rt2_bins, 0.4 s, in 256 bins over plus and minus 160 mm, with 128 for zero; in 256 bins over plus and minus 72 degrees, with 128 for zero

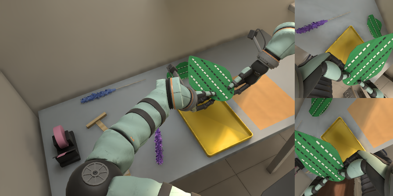R 448 -30 999, 6 99 -15, -2 -15 -99, 0, tips 13 34 104, 18 42 105, 3 44 105. L 456 39 998, -7 -98 -18, -8 -17 98, 0, tips 13 -32 105, 18 -43 106, 4 -43 106. Base. Camera 139 402 1569, 57 -27 -77, -51 -85 -8

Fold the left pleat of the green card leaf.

0 128 128 128 128 128 128 255 128 128 128 128 128 128 128 128 128 128 128 128 128 128 128 255 129 122 126 127 133 126 128 130 127 128 128 128
